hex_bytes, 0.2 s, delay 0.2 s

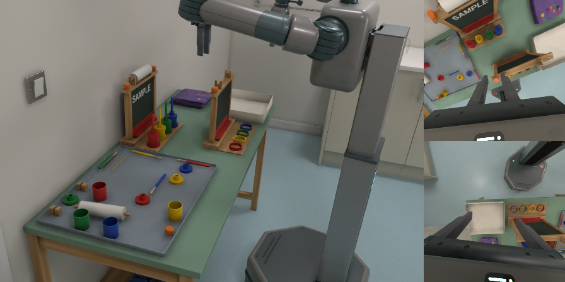R 351 482 2059, 0 100 0, -46 0 -89, 128. L -10 472 1750, 1 100 -1, 53 0 85, 37. Base. Camera 1671, 3 46 89, 100 -6 0

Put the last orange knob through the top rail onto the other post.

80080080080080080000078D6F48007FC7FD6C2B63800800800
